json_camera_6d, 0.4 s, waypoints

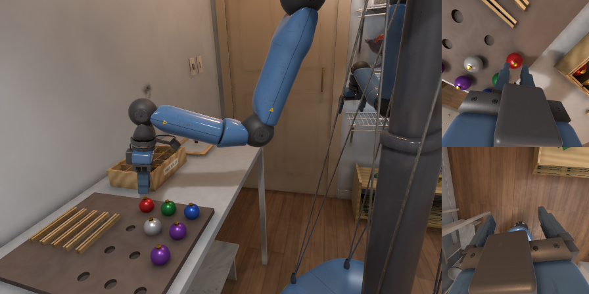R 667 -192 1373, 12 74 67, 99 -5 -12, 94. L -225 116 784, -9 93 35, -13 -36 92, 26. Base. Camera 477, -9 -92 -37
{"right": {"position": [0.667, -0.192, 1.373], "rotation": [0.053, -0.674, 0.737, 0.991, -0.053, -0.120], "gripper": 0.094}, "left": {"position": [-0.225, 0.116, 0.784], "rotation": [-0.987, -0.036, -0.155, -0.131, -0.363, 0.923], "gripper": 0.026}, "base": [0.000, 0.000, 0.000]}

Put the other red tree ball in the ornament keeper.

{"right": {"position": [0.667, -0.192, 1.373], "rotation": [0.053, -0.674, 0.737, 0.991, -0.053, -0.120], "gripper": 0.094}, "left": {"position": [-0.226, 0.144, 0.795], "rotation": [-0.985, -0.048, -0.163, -0.136, -0.354, 0.925], "gripper": 0.026}, "base": [0.000, 0.000, 0.000]}
